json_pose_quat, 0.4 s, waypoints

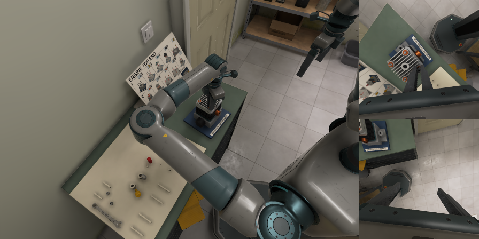R 354 -401 327, 0 0 -100, 0 -100 0, 128. L 542 -5 189, 0 0 -100, -95 31 0, 12. Base. Camera 168 412 988, 44 -27 -86, -62 -78 -6
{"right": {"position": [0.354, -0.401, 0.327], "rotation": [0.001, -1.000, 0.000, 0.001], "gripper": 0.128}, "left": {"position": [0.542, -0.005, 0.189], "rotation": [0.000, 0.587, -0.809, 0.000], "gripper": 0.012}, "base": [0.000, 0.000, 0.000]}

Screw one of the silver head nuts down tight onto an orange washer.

{"left": {"position": [0.542, -0.005, 0.190], "rotation": [0.000, 0.132, -0.991, -0.001], "gripper": 0.000}}
